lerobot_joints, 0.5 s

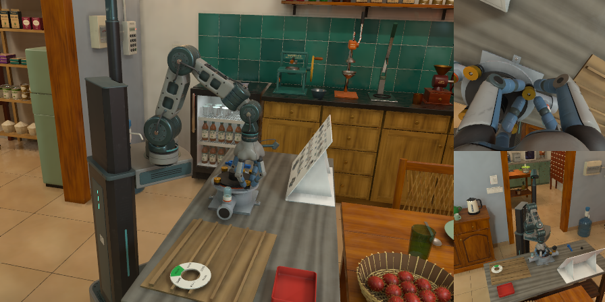R joints 115 -66 11 121 0 48 114, 207 -393 120, 1 0 -100, -95 -31 -1, 31, tips 0 -25 156, 25 0 156, 0 25 156, -25 0 156. Torso joints 580. Base. Camera -637 -1403 705, 56 76 -34, 81 -58 3
{"j1.pos": 114.6, "j2.pos": -66.1, "j3.pos": 10.6, "j4.pos": 120.6, "j5.pos": -0.5, "j6.pos": 48.4, "j7.pos": 113.8, "grip.pos": 19, "thumb_x.pos": 0.0, "thumb_y.pos": -24.8, "thumb_z.pos": 155.8, "index_x.pos": 25.0, "index_y.pos": 0.0, "index_z.pos": 156.2, "middle_x.pos": 0.0, "middle_y.pos": 25.4, "middle_z.pos": 156.3, "ring_x.pos": -24.9, "ring_y.pos": 0.0, "ring_z.pos": 156.1, "t1.pos": 580.4, "forward.pos": 0.0, "left.pos": 0.0, "turn_left.pos": 0.0}

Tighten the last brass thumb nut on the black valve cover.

{"j1.pos": 118.3, "j2.pos": -70.4, "j3.pos": 12.7, "j4.pos": 117.6, "j5.pos": -0.6, "j6.pos": 49.7, "j7.pos": 45.9, "grip.pos": 24, "thumb_x.pos": 0.0, "thumb_y.pos": -28.3, "thumb_z.pos": 156.9, "index_x.pos": 28.0, "index_y.pos": 0.0, "index_z.pos": 157.2, "middle_x.pos": 0.0, "middle_y.pos": 28.4, "middle_z.pos": 157.3, "ring_x.pos": -27.9, "ring_y.pos": 0.0, "ring_z.pos": 157.2, "t1.pos": 580.2, "forward.pos": 0.0, "left.pos": 0.0, "turn_left.pos": 0.0}
